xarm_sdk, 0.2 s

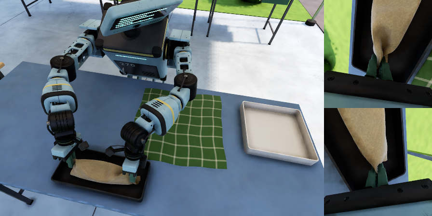R 749 -81 37, 34 0 -94, 94 -1 34, 2. L 752 175 38, 34 0 -94, -94 0 -34, 8. Base. Camera 982 312 750, -64 -10 -76, -19 98 3
right.set_servo_cartesian([748.9, -81.5, 36.6, 160.4, -0.3, 89.5])
right.set_gripper_position(17)
left.set_servo_cartesian([752.2, 175.4, 37.9, -160.0, -0.3, -89.8])
left.set_gripper_position(60)
base.move(0.0, 0.0, 0.0)

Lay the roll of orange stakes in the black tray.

right.set_servo_cartesian([751.8, -81.7, 29.5, 159.2, -0.5, 89.4])
right.set_gripper_position(3)
left.set_servo_cartesian([755.3, 175.2, 30.9, -159.4, -0.4, -89.8])
left.set_gripper_position(36)
base.move(-0.1, -0.1, 0.0)
